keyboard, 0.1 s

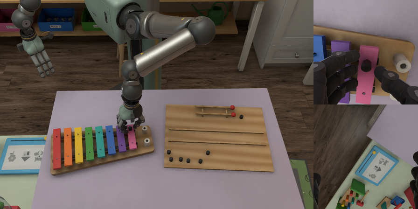R -507 1006 1023, 0 100 0, 63 0 -78, 126, tips 0 -75 145, 23 74 147, 0 74 147, -23 74 147. L -105 1125 772, -8 100 0, 98 8 18, 23, tips 0 21 145, 23 -17 146, 0 -20 147, -23 -18 146. Base. Camera 1210, 0 79 62, 100 -1 0

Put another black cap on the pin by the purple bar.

L> r8 z2
